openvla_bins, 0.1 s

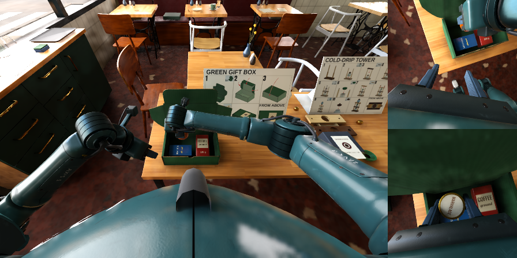R -51 7 660, 0 20 98, 100 0 0, 51. L -161 72 508, 20 33 92, 87 37 -32, 62. Base. Head 0 50. Camera 618, 0 -64 -77

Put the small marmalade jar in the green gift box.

128 131 135 128 128 128 94 128 128 128 128 128 128 145 128 128 128 128 128
